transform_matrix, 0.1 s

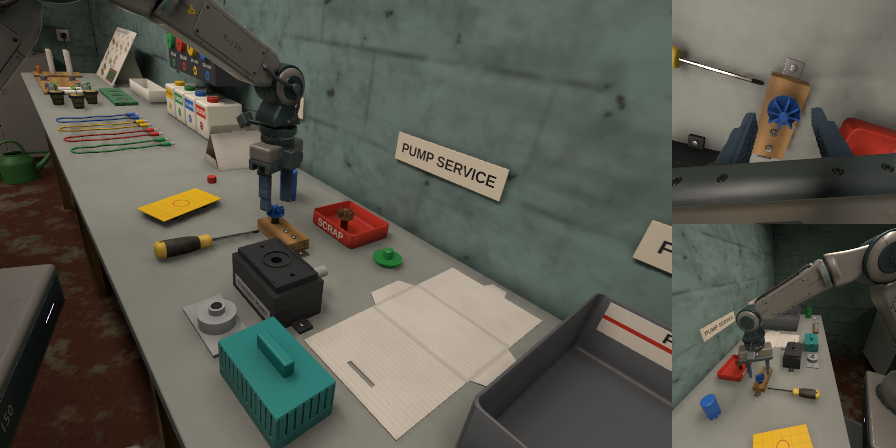R 566 216 76, 0 0 -100, 76 65 0, 55. Base. Camera 403 -480 400, 35 82 -46, 93 -35 10
matrix: -0.648 0.762 -0.003 0.566 0.762 0.648 -0.003 0.216 0.000 -0.004 -1.000 0.076; gripper: 0.055
base: 0.000 0.000 0.000

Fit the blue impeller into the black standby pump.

matrix: -0.642 0.766 -0.001 0.566 0.766 0.642 -0.002 0.216 -0.001 -0.002 -1.000 0.063
